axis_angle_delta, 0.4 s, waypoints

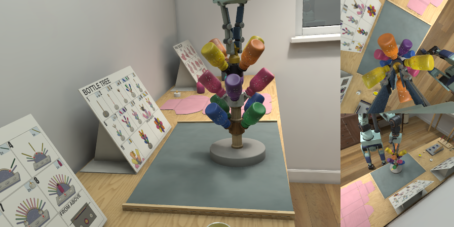R 467 281 347, 0 0 -100, -47 -88 0, 15. Base. Camera 59 1218 458, 55 -79 -28, -83 -55 -8

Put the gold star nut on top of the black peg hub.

position: 0.0 0.0 0.0; rotation: 0.00 0.00 -1.00 49.8; gripper: 1.4
base: 0.0 0.0 0.0
